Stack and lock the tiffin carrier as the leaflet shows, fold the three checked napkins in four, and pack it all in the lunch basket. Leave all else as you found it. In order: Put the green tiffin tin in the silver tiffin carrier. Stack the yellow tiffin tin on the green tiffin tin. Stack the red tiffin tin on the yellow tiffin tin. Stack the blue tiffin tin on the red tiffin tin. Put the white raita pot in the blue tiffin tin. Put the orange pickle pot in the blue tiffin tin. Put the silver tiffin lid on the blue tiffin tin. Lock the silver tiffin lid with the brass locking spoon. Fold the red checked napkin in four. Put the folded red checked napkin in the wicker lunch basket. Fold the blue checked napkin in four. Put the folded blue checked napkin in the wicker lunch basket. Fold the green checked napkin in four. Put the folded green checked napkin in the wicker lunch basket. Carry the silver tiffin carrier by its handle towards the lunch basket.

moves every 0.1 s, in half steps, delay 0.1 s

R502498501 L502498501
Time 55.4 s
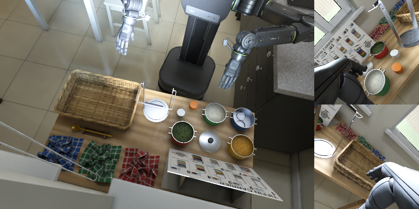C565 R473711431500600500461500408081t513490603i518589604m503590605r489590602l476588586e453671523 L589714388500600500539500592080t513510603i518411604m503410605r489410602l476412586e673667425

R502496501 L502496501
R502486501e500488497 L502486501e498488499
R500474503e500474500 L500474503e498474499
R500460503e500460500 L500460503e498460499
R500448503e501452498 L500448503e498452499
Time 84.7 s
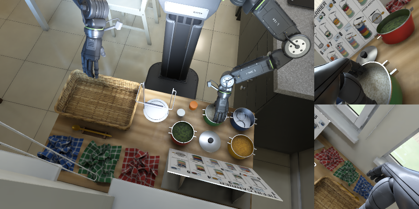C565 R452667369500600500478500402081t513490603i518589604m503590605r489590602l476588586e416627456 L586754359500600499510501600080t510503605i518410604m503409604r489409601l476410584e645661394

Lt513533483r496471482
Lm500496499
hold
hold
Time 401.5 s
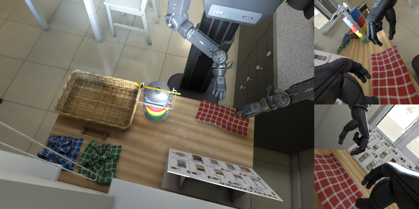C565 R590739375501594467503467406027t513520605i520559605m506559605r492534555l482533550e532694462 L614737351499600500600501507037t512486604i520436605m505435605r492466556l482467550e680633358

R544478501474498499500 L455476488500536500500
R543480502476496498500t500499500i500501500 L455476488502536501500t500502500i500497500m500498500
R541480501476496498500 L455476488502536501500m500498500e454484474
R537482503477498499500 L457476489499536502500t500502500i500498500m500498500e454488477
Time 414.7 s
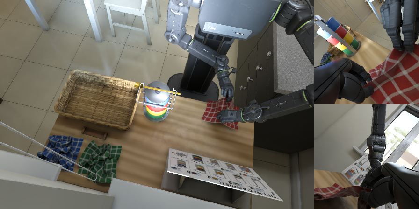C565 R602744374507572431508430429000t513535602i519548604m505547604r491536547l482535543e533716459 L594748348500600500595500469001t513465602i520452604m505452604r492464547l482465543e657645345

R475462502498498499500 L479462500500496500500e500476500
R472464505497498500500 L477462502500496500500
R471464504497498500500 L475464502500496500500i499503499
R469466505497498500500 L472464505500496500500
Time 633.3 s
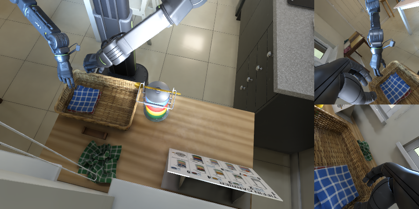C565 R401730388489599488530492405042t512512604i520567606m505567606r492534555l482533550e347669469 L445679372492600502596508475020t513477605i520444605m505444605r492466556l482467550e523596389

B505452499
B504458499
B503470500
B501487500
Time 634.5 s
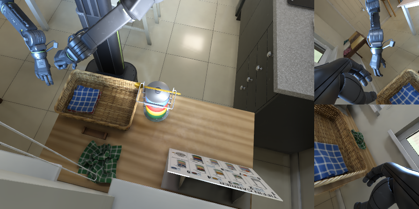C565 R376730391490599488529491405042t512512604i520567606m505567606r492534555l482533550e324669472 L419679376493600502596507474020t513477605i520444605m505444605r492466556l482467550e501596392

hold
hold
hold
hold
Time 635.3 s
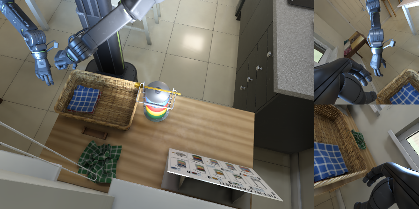C565 R377730391489599488529491405042t512512604i520567606m505567606r492534555l482533550e325669472 L419679375492600502597508476020t513477605i520444605m505444605r492466556l482467550e500596392

L446490402501442524500e470508483
L446490365498424527500e460512479
Re500498497 L458494333497406526500e453516476
L480498313496394520500
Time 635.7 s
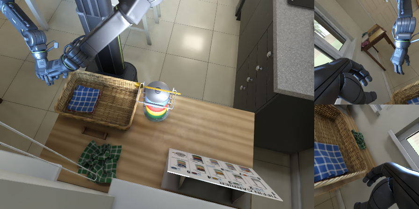C565 R377730391489599488529491405042t512512604i520567606m505567606r492534555l482533550e324669472 L411677360480598500598520506020t513477605i520444605m505444605r492466556l482467550e496597389

L511506307495386512500
L539514318497384503500e444524479
L561520344500388497500e447524482
L572528380505398491500e452526486
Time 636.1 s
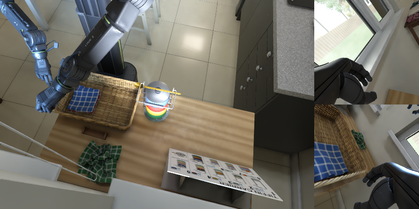C565 R377730391489599488529491405042t512512604i520567606m505567606r492534555l482533550e324669472 L410678326476596484573529562020t513477605i520444605m505444605r492466556l482467550e486600385

L571528416509414489500e459524489
L559524448510434488500e467520493
L542516472508454491500e475514495
L522506490505474494500e483508496
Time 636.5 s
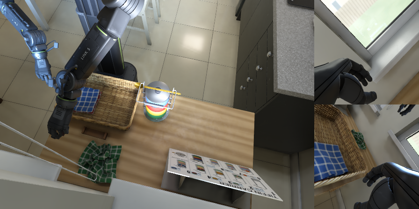C565 R377730391489599488529491405042t512512604i520567606m505567606r492534555l482533550e324669472 L423683309491598480532522592020t513477605i520444605m505444605r492466556l482467550e479604383

Le488500498
L503500503
hold
hold
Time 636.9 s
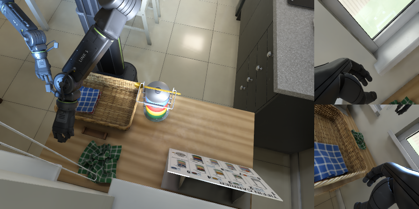C565 R377730391489599488529491405042t512512604i520567606m505567606r492534555l482533550e324669472 L426684307496598482522519596020t513477605i520444605m505444605r492466556l482467550e477604383

hold
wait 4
R497486495
R490470487501500498500
R484450473503500497500
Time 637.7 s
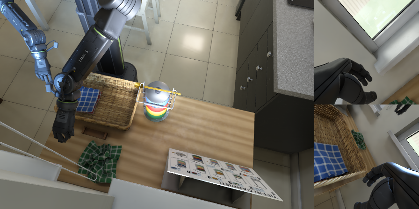C565 R376729390489599488529491405042t512512604i520567606m505567606r492534555l482533550e324669472 L426684307496598482522519596020t513477605i520444605m505444605r492466556l482467550e477604382

R477436465504500495500 L500498503
R475426461504500495500
R475422458504498495500
R474422457504498495500
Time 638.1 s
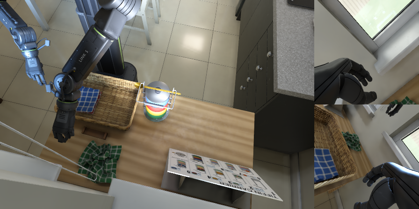C565 R373718384492599490529493405042t512512604i520567606m505567606r492534555l482533550e320666468 L426684307496598482522519596020t513477605i520444605m505444605r492466556l482467550e477604382

R474422457504498493500
R472424456
R470426451504500495500
R469430447504500495500
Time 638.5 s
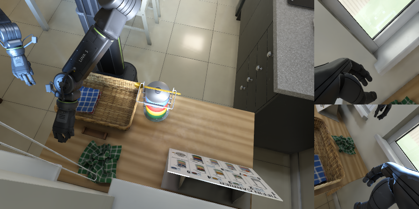C565 R368705376495600492530494405042t512512604i520567606m505567606r492534555l482533550e315661461 L426684307496598482522519596020t513477605i520444605m505444605r492466556l482467550e477604383

R466434445m500501500
R464440441501498496500
R462444439t500499500i500501500
R461446438498498496500e487462453
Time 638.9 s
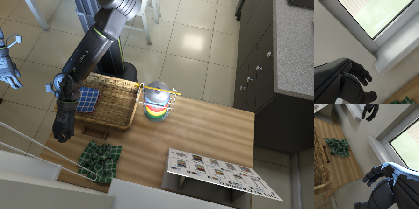C565 R362694366498600494530495405043t513512604i520567606m505567606r492534555l482533550e312656453 L426684307496598482522519596020t513477605i520444605m505444605r492466556l482467550e478604383

R459448437498498496500i500501500
R460448435498498496500
R460448435498498496500t500499500i500501500m500501500
R460448435500498497500
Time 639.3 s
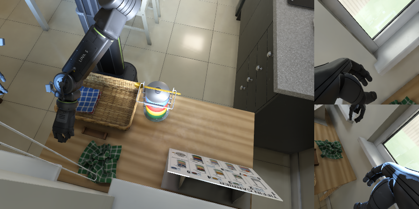C565 R355685354500600494531494405044t512511604i520568606m505568606r492534555l482533550e310649445 L426684307496598482522519596020t513477605i520444605m505444605r492466556l482467550e478604383

R461450438500498497500
R466456448500498497500
R475466461
R485480477
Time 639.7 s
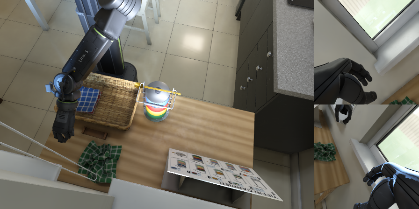C565 R349677344502600494533494406045t512510604i520568605m505568606r492534555l482533550e310644438 L426684307496598482522519596020t513477605i520444605m505444605r492466556l482467550e478604383

hold
hold
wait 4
R500502503 L500502503
R500510503e500512497 L500510506e496516499
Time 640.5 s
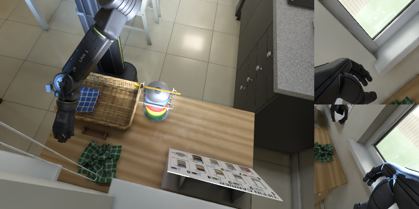C565 R348676341502600494533493406045t512510604i520568605m505568606r492534555l482533550e311642435 L426684307496598482522519596020t513477605i520444605m505444605r492466556l482467550e478604383

R500522503e500522497 L500520506e497526500
R500532503e500534497 L500532503e497538500
R500540503e503544497 L502540501e496546499
R500550503e504552498 L500552503e494554498
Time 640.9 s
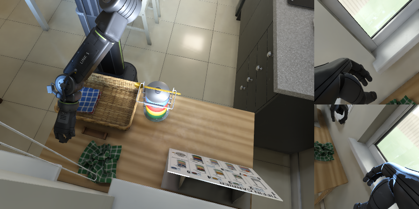C565 R348680342502600494533493406045t512510604i520568605m505568606r492534555l482533550e311647435 L426689307496598482522519596020t513477605i520444605m505444605r492466556l482467550e478609383

R500560503e504556498 L500560503e493562499
R500566503e506558500 L500566503e493566499
R500560503e504556498 L500560503e493562499
R500554503e503554497 L500554503e496558499
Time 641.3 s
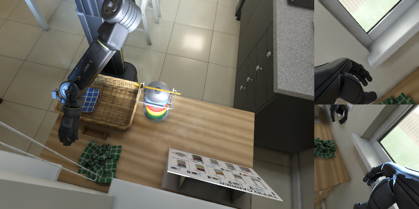C565 R348689342502600494533493406045t512510604i520568605m505568606r492534555l482533550e311655435 L426698307496598482522519596020t513477605i520444605m505444605r492466556l482467550e478617383

R500554503e503554497 L500552503e496558499
R500554503e503554497 L500552503e496558499
R500550503e503554497 L500550503e496554499
R500550503e503554497 L500552503e496554499
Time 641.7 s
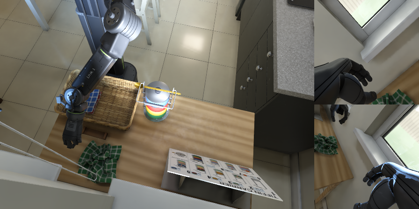C565 R348700342502600494533493406045t512510604i520568605m505568606r492534555l482533550e311667436 L426709307496598482522519596020t513477605i520444605m505444605r492466556l482467550e478630383

R502552501e503554497 L500552503e496556499
R502554501e503554497 L500554503e496558499
R500554503e503554497 L500554503e496558499
R500552503e503554497 L500552503e496556499
